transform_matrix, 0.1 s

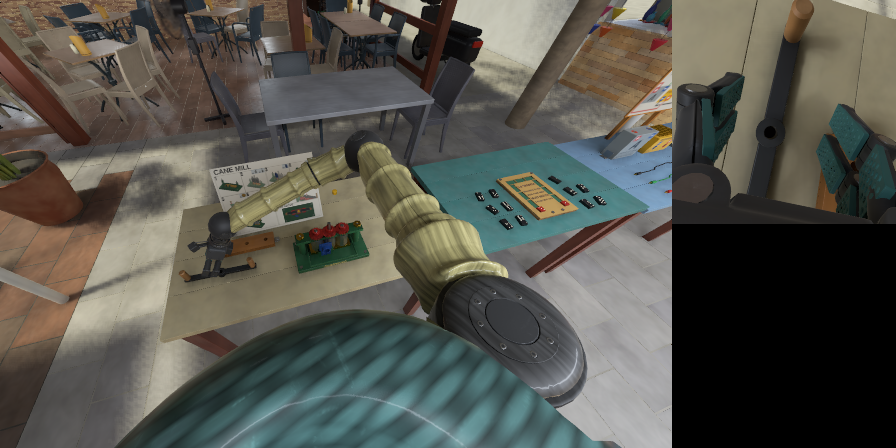R 727 115 81, 20 46 -86, 93 -37 1, 76. Base. Head -33 51. Camera 115 -41 842, 53 -34 -78, -54 -84 0
matrix: 0.312 0.930 0.195 0.727 0.806 -0.368 0.464 0.115 0.503 0.012 -0.864 0.081; gripper: 0.076
base: 0.000 0.000 0.000
head: -0.575 0.889

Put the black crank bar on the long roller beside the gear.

matrix: 0.298 0.936 0.187 0.729 0.811 -0.352 0.467 0.119 0.503 0.012 -0.864 0.078
base: 0.000 0.000 0.001
